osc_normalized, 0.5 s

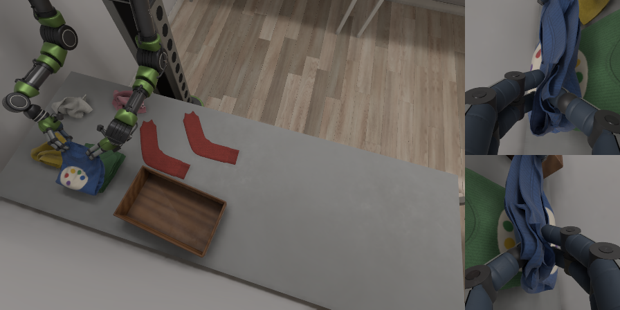R 602 -64 945, 58 71 -40, 56 0 83, 1, tips 0 -11 147, 12 7 147, -12 9 147. L 603 65 945, 59 -71 -39, -56 0 -83, 0, tips 0 9 146, 12 -7 147, -12 -6 147. Base. Camera 740 733 1835, -33 -9 -94, -28 96 1

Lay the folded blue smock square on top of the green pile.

[-0.103, 0.000, -0.146, 0.000, 0.000, 0.000, 1.00, 0.000, 0.000, 0.000, 0.000, 0.000, 0.000, 0.000, 0.000, 0.000, -0.104, 0.002, -0.146, 0.000, 0.000, 0.000, 1.00, 0.000, 0.000, 0.000, 0.000, 0.000, 0.000, 0.000, 0.000, 0.000, 0.000, 0.000, 0.000]
